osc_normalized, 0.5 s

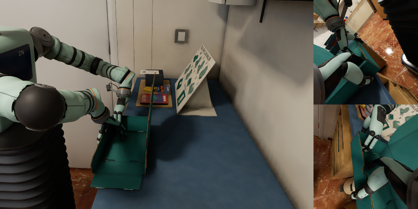R 398 -18 881, -10 -9 -99, 74 66 -13, 81, tips 13 -6 103, 18 89 104, 3 90 105. L 412 103 883, 0 -1 -100, 3 100 -1, 26, tips 13 -25 103, 18 -63 105, 4 -63 105. Base. Camera 578 -764 1382, -1 91 -42, 100 2 2

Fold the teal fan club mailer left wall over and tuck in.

[0.000, 0.000, 0.000, 0.000, 0.000, 0.000, -0.99, 0.000, 0.000, 0.000, 0.000, 0.000, 0.000, 0.000, 0.000, 0.000, 0.000, 0.006, 0.008, -0.083, -0.001, -0.002, 0.85, 0.007, -0.034, -0.006, 0.003, 0.025, -0.005, 0.000, 0.016, 0.001, 0.000, 0.000, 0.000]
